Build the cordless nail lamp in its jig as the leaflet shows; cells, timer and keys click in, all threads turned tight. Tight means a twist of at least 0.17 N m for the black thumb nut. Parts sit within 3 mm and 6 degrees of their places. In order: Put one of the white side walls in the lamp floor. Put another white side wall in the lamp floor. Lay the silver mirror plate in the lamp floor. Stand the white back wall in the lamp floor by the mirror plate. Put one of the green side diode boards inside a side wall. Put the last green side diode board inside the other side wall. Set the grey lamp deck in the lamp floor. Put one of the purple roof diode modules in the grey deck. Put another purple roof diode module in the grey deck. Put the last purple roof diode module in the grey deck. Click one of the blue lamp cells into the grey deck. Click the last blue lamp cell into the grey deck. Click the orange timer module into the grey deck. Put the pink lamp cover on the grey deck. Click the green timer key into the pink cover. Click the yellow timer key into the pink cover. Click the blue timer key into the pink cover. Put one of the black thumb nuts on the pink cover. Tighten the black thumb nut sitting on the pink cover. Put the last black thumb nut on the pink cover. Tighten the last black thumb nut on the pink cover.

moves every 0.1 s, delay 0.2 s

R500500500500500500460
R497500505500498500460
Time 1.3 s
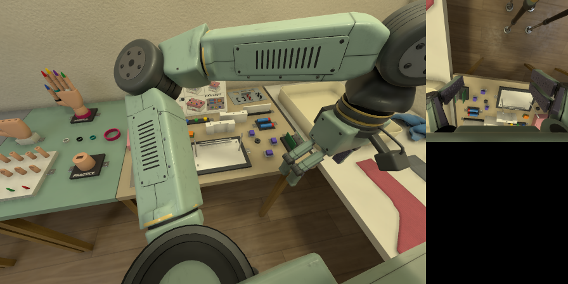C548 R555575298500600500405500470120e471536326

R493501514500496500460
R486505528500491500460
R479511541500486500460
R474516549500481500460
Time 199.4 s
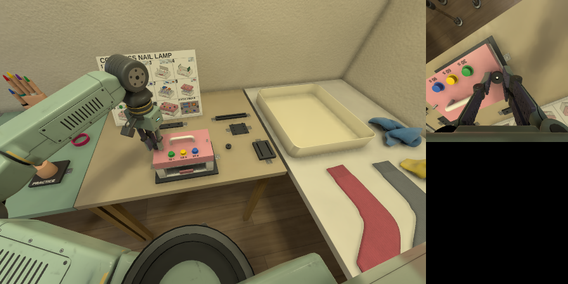C548 R453603342500600500405500532023e407559266

R500500500500439500500e504478494
R500500500501438500500
R500500500500438500500
R500500500500438500500
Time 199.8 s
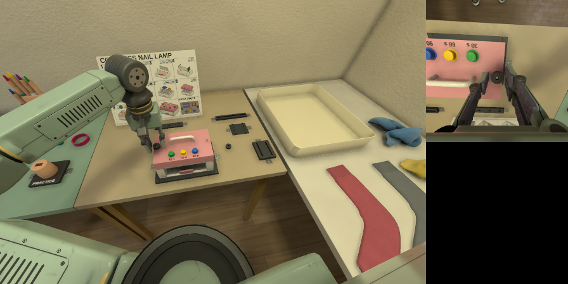C548 R453604342500600500409500458033e408551264

R499500500500437500500
R500500500500438500500e502493498
R500500500500438500500
R500500500500437500500e499503500
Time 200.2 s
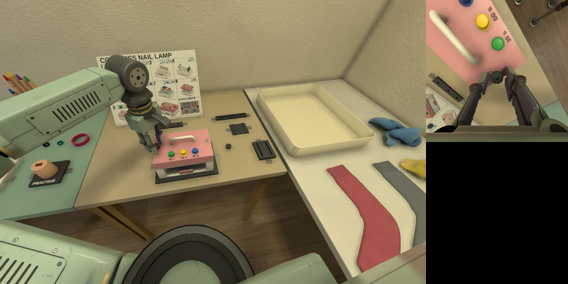C548 R452604342500600500474500403033e410545262

R499499500500436500500e500499499
R500500500501437500500e498507501
R500500500500437500500e500499499
R501500500500438500500e499504501
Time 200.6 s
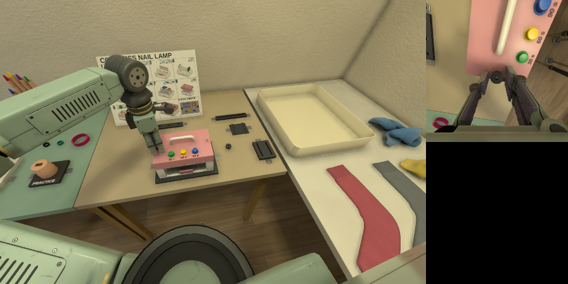C548 R452603342500600500559500419033e410545262

R500500500500438500500e501498500
R500500500500437500500e500500500
R500500499500438500500e500498499
R500500500500437500500e499502500
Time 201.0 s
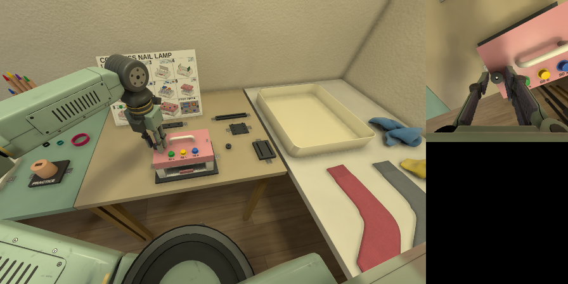C548 R452603342500600500600500493033e410545262

R500500500500438500500e500500500
R500500500500437500500e501497500
R500500500500438500500e500499500
R500500500500437500500e500500500
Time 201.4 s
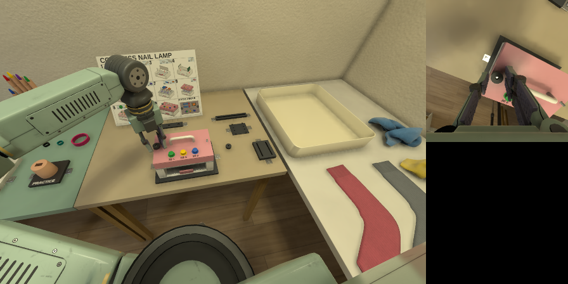C548 R453603342500600500568500573033e410545262

R500500500500438500500e500501500
R500500500500437500500e502494499
R500500500500438500500e502494499
R500500500500444500488e501498500
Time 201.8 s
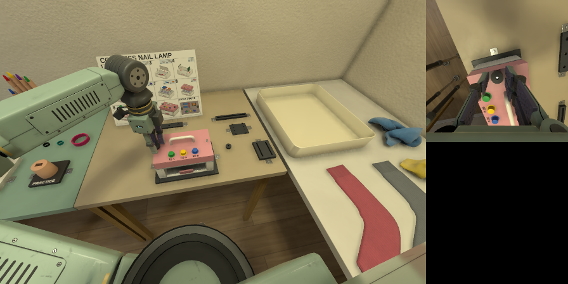C548 R453604342500600500488500599033e410544262

R500500500500487500500
R500500500500531500500
R500500500500558500500e493523505
R500500500500563500500
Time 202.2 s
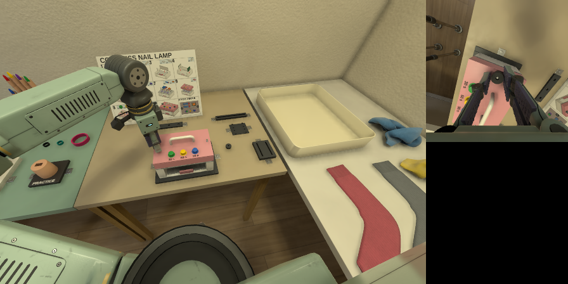C548 R452603342500600500455500589023e410544262

R500500500500565500500
R500500500500564500497
R501500500500564500500
R501500500500563500500e499505501
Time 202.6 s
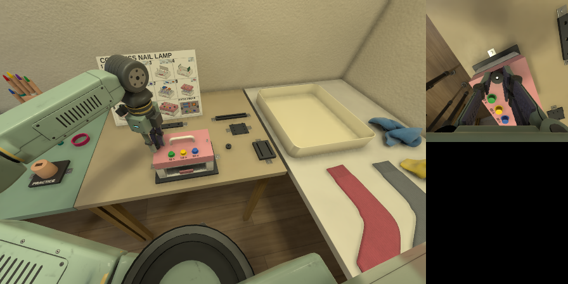C548 R452603342500600500550500587023e408555264

R501500500500563500500
R500500500500564500500e501497500
R500500500499564500500e500498500
R500500500499563500500
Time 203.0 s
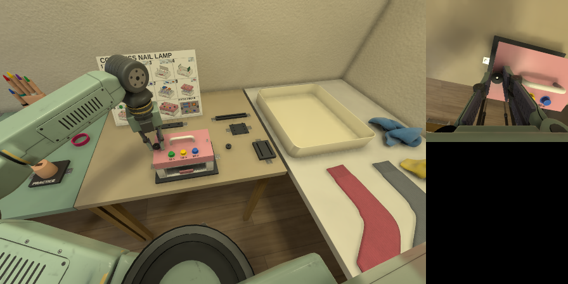C548 R452603342500600500599500516023e407557265

R500500500500563500500e501499501
R500500500500564500500
R500500499500564500500e501498500
R500500500500564500500e500499499
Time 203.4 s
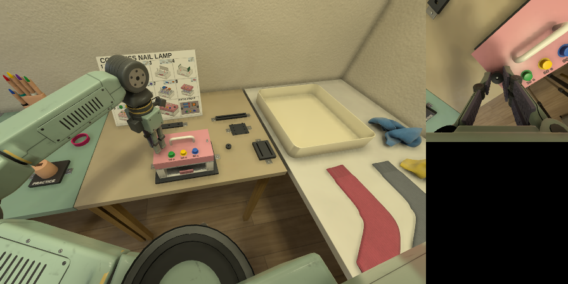C548 R453604342500600500582500442023e407557265

R500500500500564500500
R500500500500564500500e500497498
R500500500500564500500
R499500500500563500500e501500502
